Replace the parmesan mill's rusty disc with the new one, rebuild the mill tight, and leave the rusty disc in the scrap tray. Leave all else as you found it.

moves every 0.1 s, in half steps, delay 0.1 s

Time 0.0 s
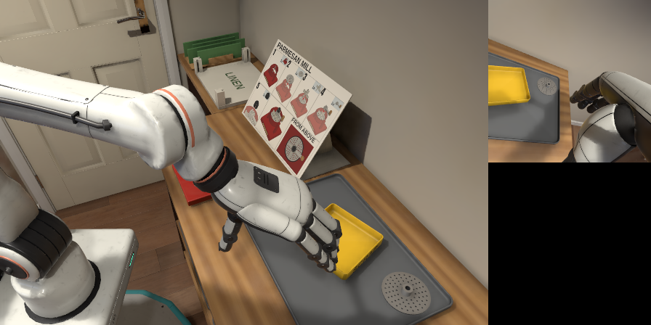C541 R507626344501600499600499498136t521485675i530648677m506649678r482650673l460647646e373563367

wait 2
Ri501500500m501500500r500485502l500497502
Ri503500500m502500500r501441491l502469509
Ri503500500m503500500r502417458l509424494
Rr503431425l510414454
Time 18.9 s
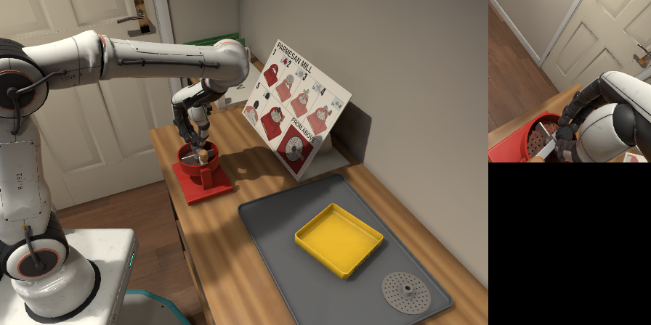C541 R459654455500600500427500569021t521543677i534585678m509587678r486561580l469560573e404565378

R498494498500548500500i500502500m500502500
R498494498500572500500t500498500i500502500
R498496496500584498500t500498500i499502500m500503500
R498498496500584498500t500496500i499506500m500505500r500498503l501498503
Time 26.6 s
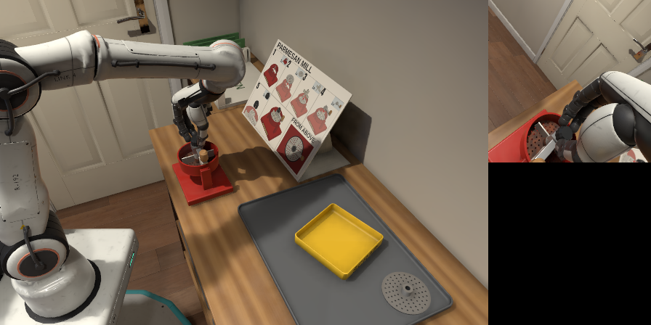C541 R459654455501600501427500569021t521544677i534586678m509587678r486560580l469560572e404565378

hold
R498498498498504502500t500512497m500495498
R498496498500512502500t500505499i500498499m500498499
R498496498500538500500t500499500i500501500m500501500
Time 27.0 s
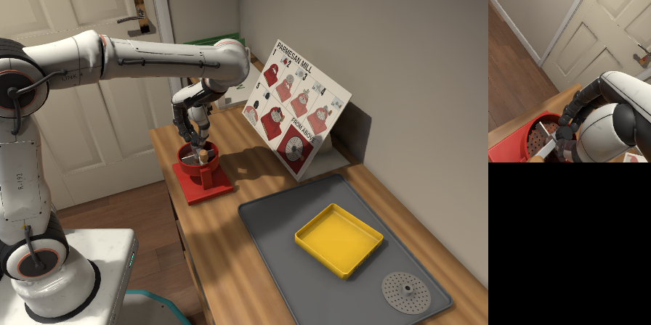C541 R459654455500600500428500570021t520544677i534586678m509587678r486560580l469560572e403565378

R498494498500566500500
R498494498500582498500t501498500i500502500m500501500
R498496498500588498500t501498500i500503500m500502500
R498498498502582496500t501497500i500504500m500504500
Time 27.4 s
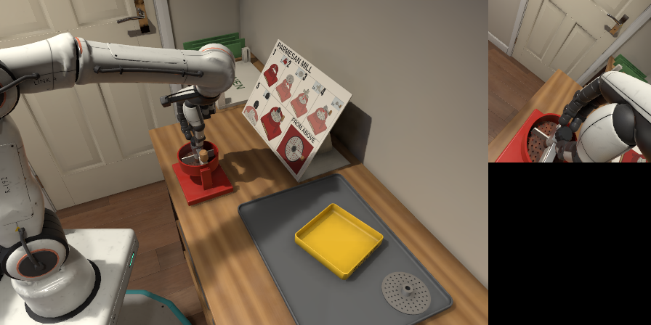C541 R459653455499600499469501595025t520542677i534588678m509589678r486560580l469560572e390562368

R498498496502574496500t500497500
R498496496502566496500t500499500i500503500r500498503l500499502
R498496496500556496500m500501500r500497509l501497507
R498498498500550496500r500499507l501498505
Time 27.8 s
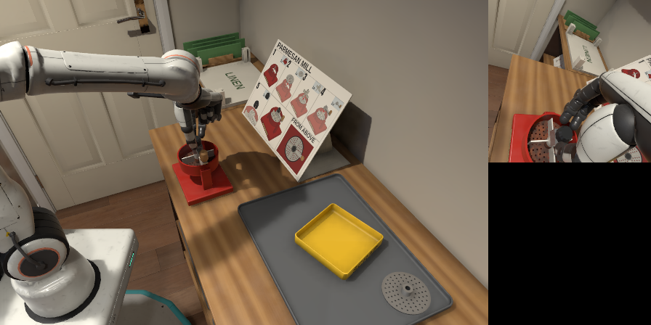C541 R459653455499600500522501598032t521539677i534592678m509593678r486559581l468559573e377562359

R498498498500548496500r500499504l501498507
R498498498498546498500t501500500r500500503l500500504
R500498498498544498500l500500502
R500498498500542498500r500500503l500500502
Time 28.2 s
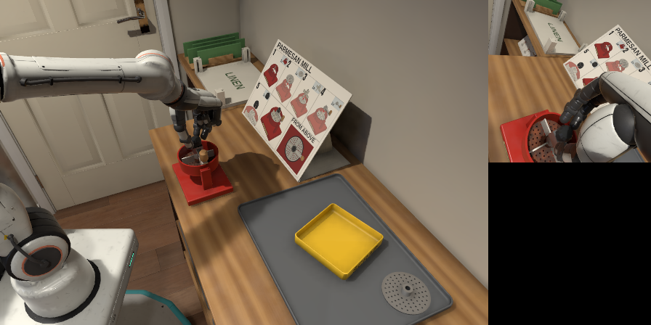C541 R458653455499600499558501581032t521539677i534593678m509593678r486558589l469557581e373563354

R500498498500542498500r500500503
R500498498498542496500r500500503
R500500498498544498500r500500503l501499501
R500498498498546498500l501499501
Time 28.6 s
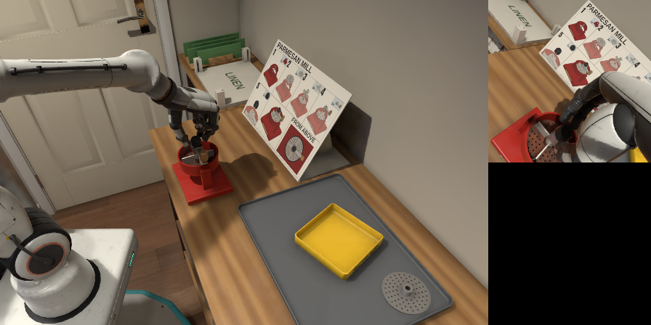C541 R458653455499600500578500562032t521539677i534593678m509593678r486558592l469557583e374563351

R502498498498548498500l501499501
R502498498496556498500
R500498498496568500500
R500498500498576498500
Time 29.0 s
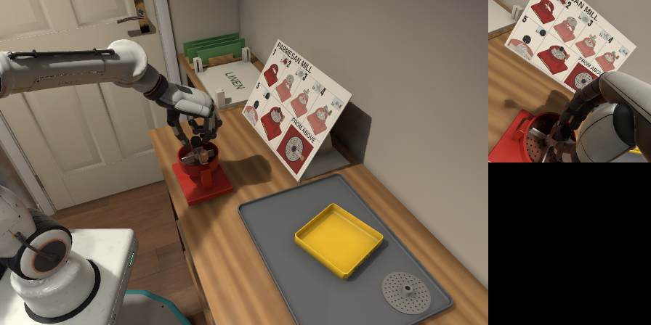C541 R459653455499600500597501526032t521539677i534593678m509593678r486557594l470555584e379563355

R502500500498582498500
R502500498496588500500
R500500500496588502500
R498500500496588502500
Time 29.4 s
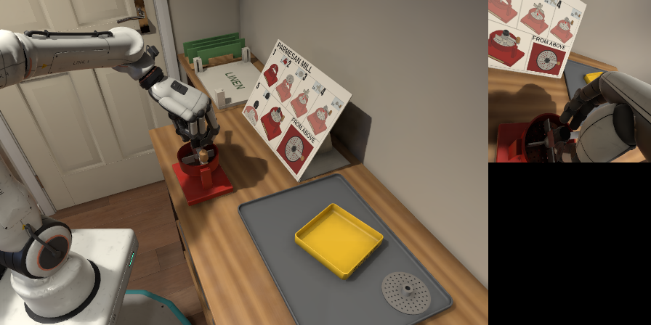C541 R459652455500600502590500457032t521539677i534593678m509593678r486557594l470555584e387562371

R500500498496590502500
R500500498496590502500
R500502500498590502500
R500504500498590502500
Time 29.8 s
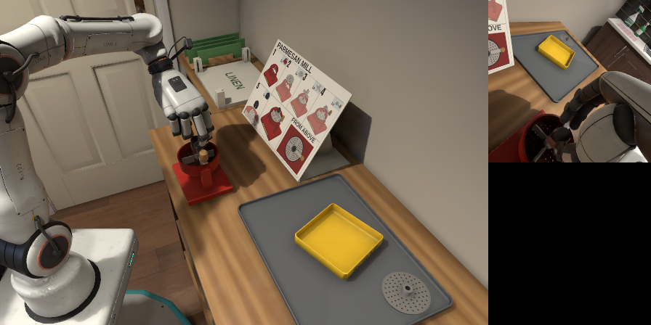C541 R459652455501600501552500414032t521539677i534593678m509593678r486557594l470555584e396566390

R500506500498590504500
R500504500500572504500
R500502498500538502500
hold
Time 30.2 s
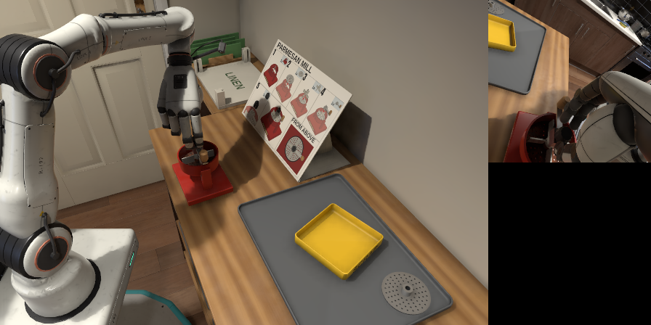C541 R459653455500600500497500400032t521539677i534593678m509593678r486557594l470555584e404572399

hold
hold
Rt500506500i500495500m500495500
hold
